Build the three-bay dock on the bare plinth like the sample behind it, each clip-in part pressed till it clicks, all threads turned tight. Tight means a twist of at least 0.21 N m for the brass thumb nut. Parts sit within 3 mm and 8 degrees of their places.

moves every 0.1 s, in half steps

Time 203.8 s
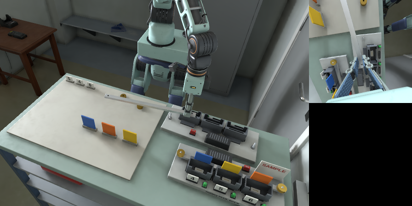C544 R543651396500600500525500597015e513536465

R598500461499510501500
R596500463499510499500
R598500461499508499500
R599500463499508501500
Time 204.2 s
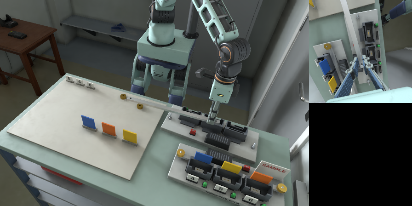C544 R565651388501600500532500595015e523543456

R599500463499508501500
R599502463499506499500
R596506463499506499500
R595510464497506500500
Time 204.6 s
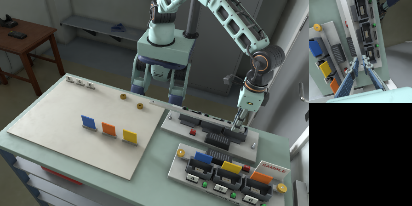C544 R586652380501600500537500593015e537555448

R586516467499504501500
R560528477
R533538486499502499500
R513534493
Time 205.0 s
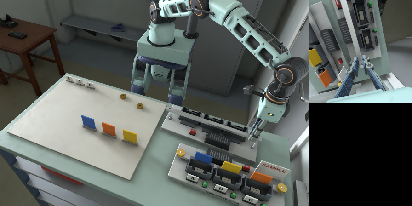C544 R600658375501600500539500592015e547568443

R503524497
R500512500
R499502501
hold
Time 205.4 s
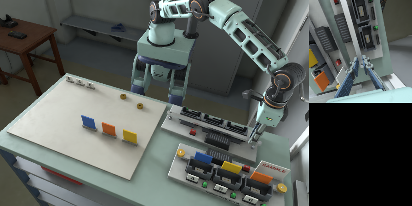C544 R600661375502600499540500592015e547569443

hold
hold
R501502507501500504500
R502504511
R504506513
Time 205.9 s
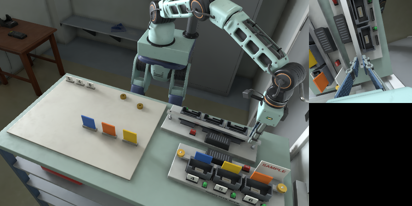C544 R601662376500600499540500592015e548569443

R501506507
R500504503501500501500
hold
hold
